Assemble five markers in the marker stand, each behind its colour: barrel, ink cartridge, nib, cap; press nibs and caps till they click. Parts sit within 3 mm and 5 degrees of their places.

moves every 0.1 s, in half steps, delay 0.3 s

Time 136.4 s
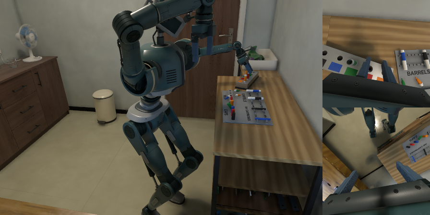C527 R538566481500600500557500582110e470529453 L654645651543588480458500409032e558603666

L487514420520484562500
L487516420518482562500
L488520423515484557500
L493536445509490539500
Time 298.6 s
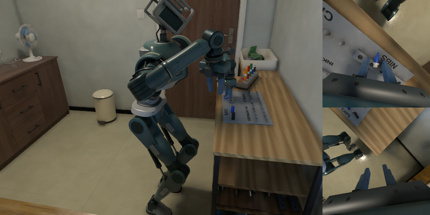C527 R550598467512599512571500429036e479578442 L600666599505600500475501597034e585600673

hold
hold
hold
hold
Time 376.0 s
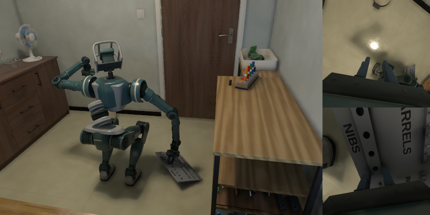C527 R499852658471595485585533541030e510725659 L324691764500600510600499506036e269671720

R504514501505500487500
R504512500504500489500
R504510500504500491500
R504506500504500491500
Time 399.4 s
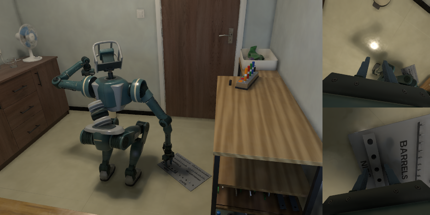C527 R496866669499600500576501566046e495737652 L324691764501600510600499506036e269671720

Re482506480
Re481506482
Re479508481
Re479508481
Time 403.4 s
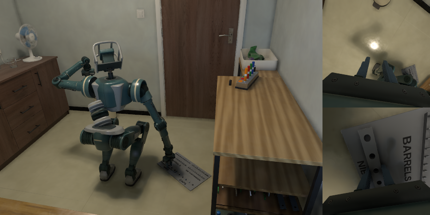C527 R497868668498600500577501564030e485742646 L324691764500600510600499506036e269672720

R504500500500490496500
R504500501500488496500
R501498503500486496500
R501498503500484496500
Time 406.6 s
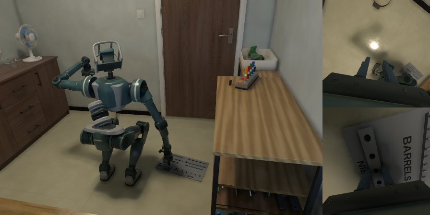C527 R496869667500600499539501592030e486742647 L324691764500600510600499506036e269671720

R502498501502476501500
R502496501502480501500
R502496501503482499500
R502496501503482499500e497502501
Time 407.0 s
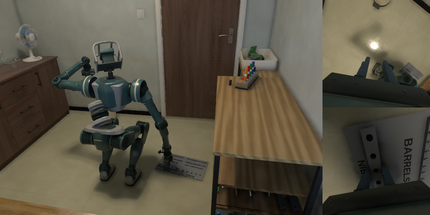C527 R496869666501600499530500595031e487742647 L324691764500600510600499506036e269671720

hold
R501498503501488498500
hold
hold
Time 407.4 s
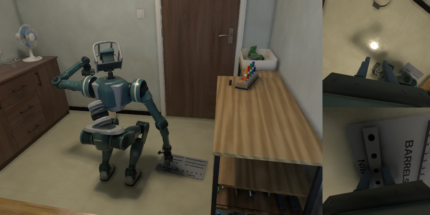C527 R496869666500600500522500598032e486741648 L324690764501600510600499506036e269671719

hold
hold
R499498502502498501500
R499498502503500499500
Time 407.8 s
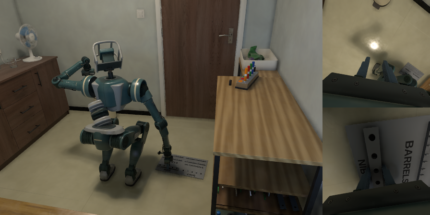C527 R496869666501600499520500598032e486742648 L324691764501600510600499506036e269671719

R500498500501504498500
R503498499501508496500
R503498499501510496500
R504498500502510494500
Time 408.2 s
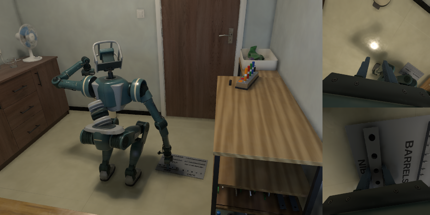C527 R496869666502600500520499598032e486742648 L324691764501600510600499506036e269671719

R504496501501508496500
R502496501501506496500
hold
R502498501503498499500
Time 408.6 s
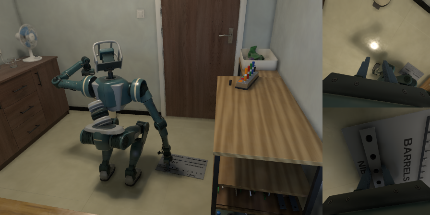C527 R496869666505600500528499596030e484742647 L324691764500600510600499506036e269671719

R502498501502494501500
R502498501503490499500
R501498503503488499500
R501498503503486499500
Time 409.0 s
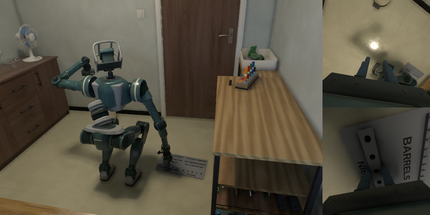C527 R496869666506600499530499595030e484742647 L324691764501600510600499506036e269671719

R502498505503486499500
R502498505501486498500
R501498503501486498500
R501498503
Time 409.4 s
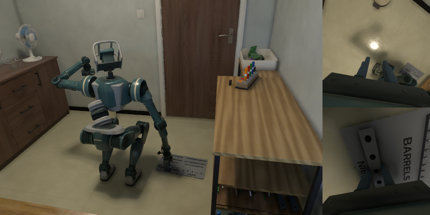C527 R496869665505600500526499597030e485742647 L324691764501600510600499506036e269671719

R501498503503490499500
hold
hold
R500496504
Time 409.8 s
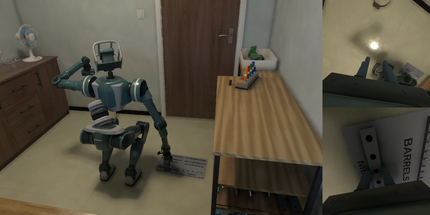C527 R496869666506600500522499597031e485742647 L324691764501600510600499506036e269671719

R500496506
R500496511503494499500
R501496515503492499500
R501494520
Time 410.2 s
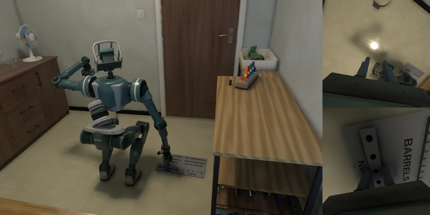C527 R496869666506600500521499598031e485742647 L324691764501600510600499506036e269671719

R502494522
R504496523501490498500
R503496520
R502496516503490499500
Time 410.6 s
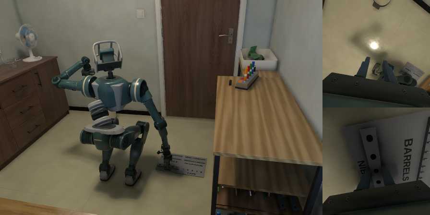C527 R496869669506600500521499598031e485742648 L324691764500600510600499506036e269671719

R503496510
hold
hold
hold
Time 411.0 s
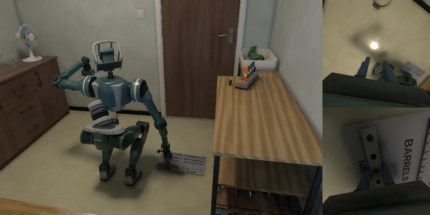C527 R496868672506600500518499598031e485742650 L324691764501600510600499506036e269671719

hold
B500499500
B501496500
B501492500
B502487500
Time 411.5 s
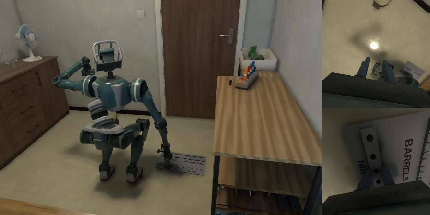C527 R496868673506600501517498598031e485742650 L324691764501600510600499506036e269671719

B502482500
B503478500
B503475500
B504472500
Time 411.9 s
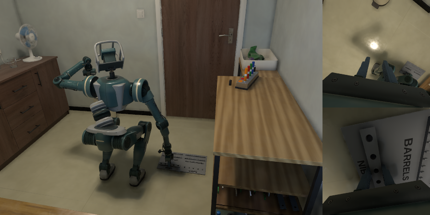C527 R500868672506600500517499599031e488742649 L328691763501600510600499506036e272671719

B505469500
B505466500
B505464500
B505463500
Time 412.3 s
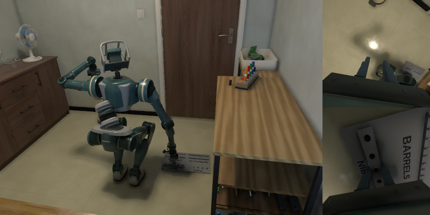C527 R513868671505600500515499599030e503742648 L341691761501600510600499506036e286671717

B505462499
B505462499
B505462500
B505463500
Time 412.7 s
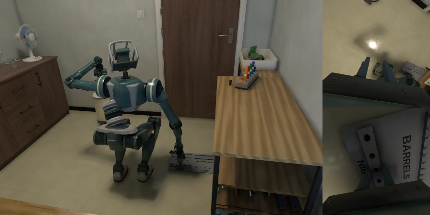C527 R527868669506600500515499599030e514742646 L355691759500600510600499506036e298671715

B505465500
B505467500
B504469500
B503472500
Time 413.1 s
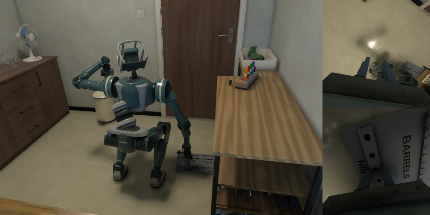C527 R543868666506600501515499599030e531742643 L371691757500600510600499506036e315671713

B503475500
B503479500
B503482500
B502487500
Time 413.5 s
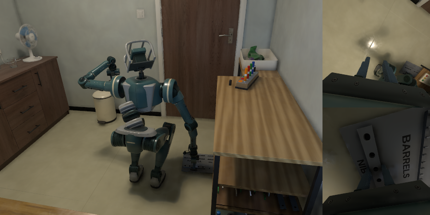C527 R557868663506600500515499599030e547742641 L386691755500600510600499506036e331671710

B501491500
hold
hold
hold
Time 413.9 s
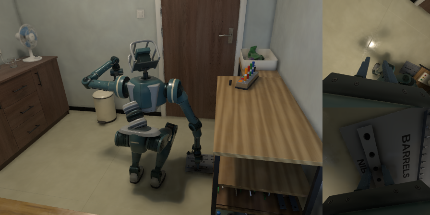C527 R563868663506600500515499599030e552742640 L391691754500600510600499506036e336671710

hold
R500496500500498500500
hold
R501500498499496502500
R502500501499496504500
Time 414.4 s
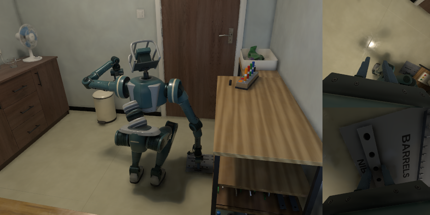C527 R564868663506600500515499599030e553742640 L392691754501600510600499506036e337671709

R501498503500496504500
hold
hold
hold
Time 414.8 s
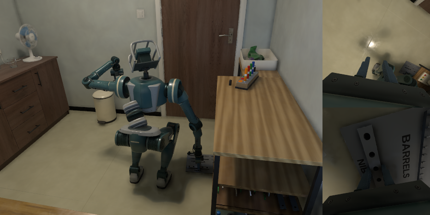C527 R564868662505600499514500599030e553742641 L392691754501600510600499506036e337671709

R501500503499498502516
hold
R500498500
hold
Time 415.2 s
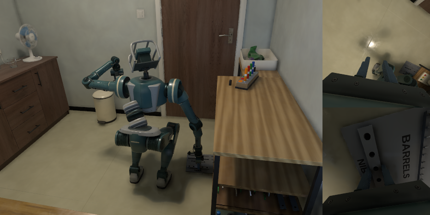C527 R564869662504600499514500599030e553742641 L392691754501600510600499506036e337671709

hold
hold
hold
hold
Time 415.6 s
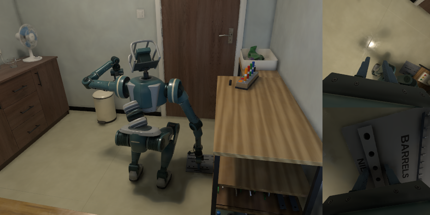C527 R565868663503600499513500599046e554742641 L392691754501600510600499506036e337671709

B499505500
B498513500
B497521500
B496526500
B496528500
B496527500
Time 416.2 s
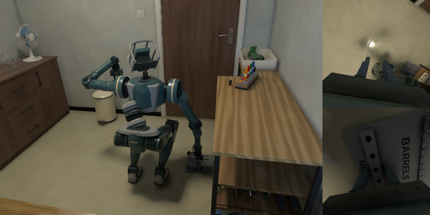C527 R562868663503600499513500599046e552742642 L389691754500600510600499506036e335671710

B496523500
B497516500
hold
hold
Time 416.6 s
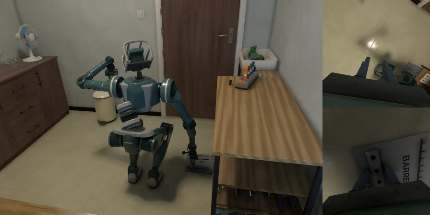C527 R551868664503600499513500599046e540742643 L378691756501600510600499506036e323671711

hold
R500500500
hold
hold
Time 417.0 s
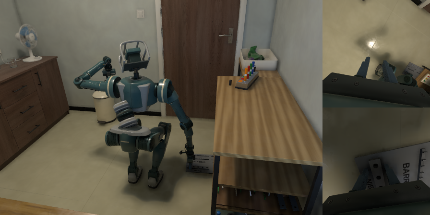C527 R546869665503600499513500599046e536742644 L374691756501600510600499506036e319671712

R498504499499500502500
R497506501500502504500
R497508503500502504500
R496508500500502504500
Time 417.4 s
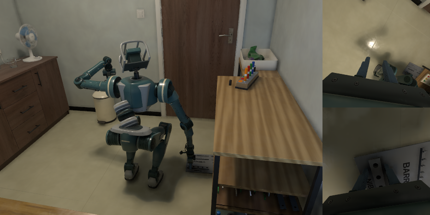C527 R547869665503600499513500599046e536742644 L374691756501600510600499506036e319671712

hold
hold
hold
R500500500500500500460
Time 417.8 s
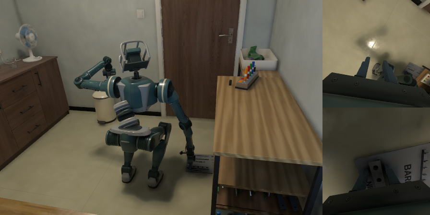C527 R546870665500600499515501599046e534743647 L374691756501600510600499506036e319671712

R500500500500500500460
R500500500500500500460
R500500500500500500465
hold
hold
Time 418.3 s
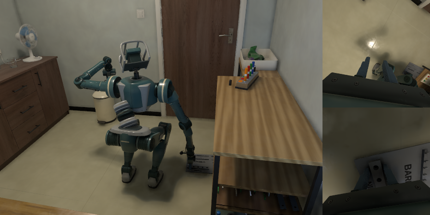C527 R546870665500600499515501599035e534743647 L374691756501600510600499506036e319671712

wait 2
B499498500
B498492500
B495484500
B493476500
B491471500
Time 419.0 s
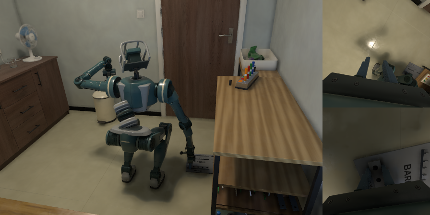C527 R546870665500600500515500599030e534743646 L374691756501600510600499506036e320671711

B491469500
B491470500
B492473500
B493479500
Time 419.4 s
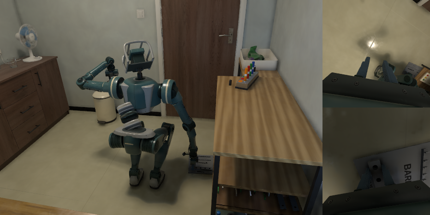C527 R553870660499600500512501599030e542743641 L382691751501600509600499506036e327671706

B495486500
hold
hold
hold
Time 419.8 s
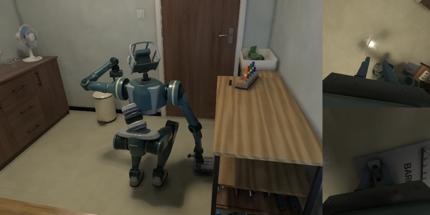C527 R563870653498600500512500599030e552743634 L392690744500600510600499506036e338671700

hold
hold
R498500499500502500500
R496500499500506500500
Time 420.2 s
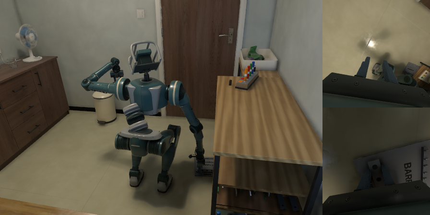C527 R565870652499600499512501599030e553743634 L393691743501600510600499506036e339671699

R497500497500512500500
R498500495500516500500
R501500492500522500500
R504500491500524500500
R504500489498526499500
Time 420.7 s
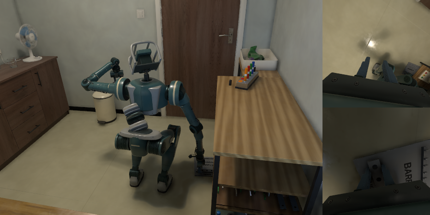C527 R564870652499600500514500599031e553743633 L393691743501600510600499506036e339671699

R507500488498526499500
R507500488498526499500
R507500488498526499500
R507500488498528499500
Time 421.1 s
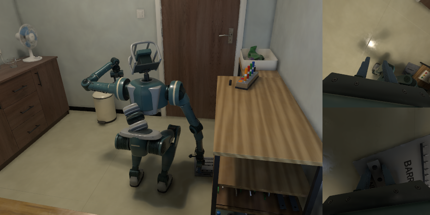C527 R564870651499600500525500597033e553743632 L393691743501600510600499506036e339671699

R509500488498528499500
R509500486499528497500
R509500486499530497500
R509500486499530497500
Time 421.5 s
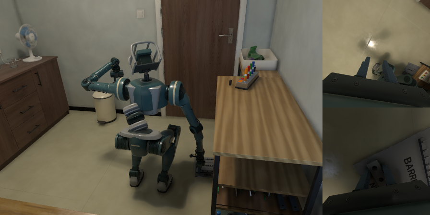C527 R564870649498600500535501594036e553743632 L393691743501600510600499506036e339671699

R507502488498530499500
R505502487498530499500
R505502487498532499500
R506502485498532499500
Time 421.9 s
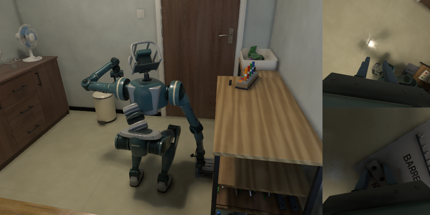C527 R565870648499600500546501589039e553743631 L393691743501600510600499506036e339671699

R506502485498534499500
R506500483498532499500
R506500483499528497500
R506502485499524497500
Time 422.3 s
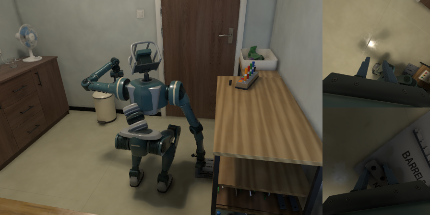C527 R565870647499600500555501584042e553743630 L393691743501600510600499506036e339671699

R506502490499520497500
R506502490499520497500
R505502487499522497500
R506502485499522497500
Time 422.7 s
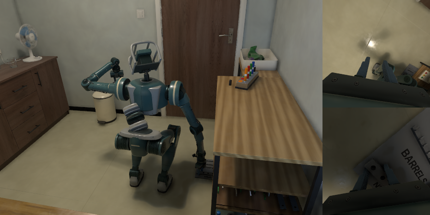C527 R565870645498600500563501578043e553743629 L393691743501600510600499506036e339671699

R506502485499522497500
R506502485499522497500
R507502488499522497500
R506502490499520497500
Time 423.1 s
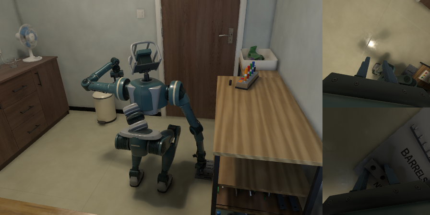C527 R566870644498600500566501575044e553743628 L393691743501600510600499506036e339671699

R505502491499518497500
R505502493
hold
hold
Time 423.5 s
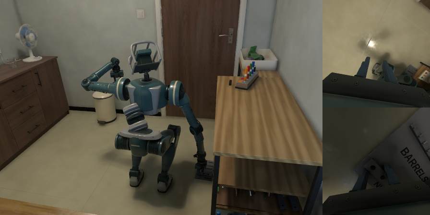C527 R566870642498600500571502570045e553743627 L393691743500600510600499506036e339671699

hold
hold
hold
hold
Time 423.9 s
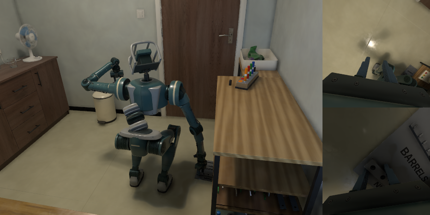C527 R566870642499600500572501569045e553743627 L393691743501600510600499506036e339671699

hold
hold
hold
hold
